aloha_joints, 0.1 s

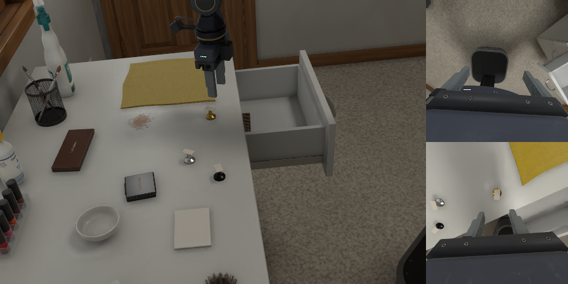R joints 40 48 -20 59 2 59 16, 417 -640 858, -1 1 -100, -92 -38 0, 50. L joints -42 36 5 92 -18 68 56, 371 -71 1051, 0 0 -100, 0 -100 0, 110. Torso joints 536. Camera 1157 100 1473, -55 -58 -60, -67 73 -9
[-0.738, 0.624, 0.089, 1.607, -0.312, 1.191, 0.974, 1.00, 0.694, 0.836, -0.342, 1.035, 0.040, 1.032, 0.271, 0.46, 0.536]

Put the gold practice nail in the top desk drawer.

[-0.738, 0.624, 0.089, 1.608, -0.312, 1.192, 0.974, 1.00, 0.731, 0.933, -0.359, 0.910, 0.082, 1.047, 0.379, 0.46, 0.536]
